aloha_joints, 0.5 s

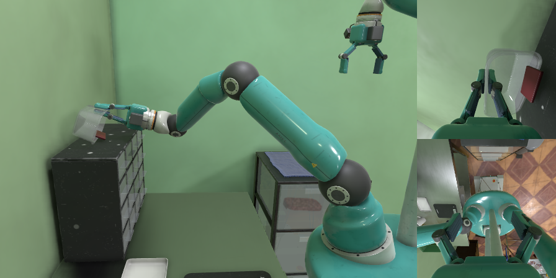R joints -57 24 59 -12 113 54, 302 35 508, 0 0 -100, 0 -100 0, 96. L joints 46 28 88 -140 75 46, 367 797 394, -6 97 24, -4 24 -97, 5. Torso joints 556. Camera -507 580 540, 96 -12 -26, -12 -99 2
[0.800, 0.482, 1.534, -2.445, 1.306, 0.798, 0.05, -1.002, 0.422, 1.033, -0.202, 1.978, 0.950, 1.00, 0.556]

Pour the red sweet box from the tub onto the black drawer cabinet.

[0.813, 0.507, 1.558, -2.513, 1.392, 0.876, 0.00, -1.002, 0.421, 1.034, -0.202, 1.977, 0.950, 1.00, 0.556]
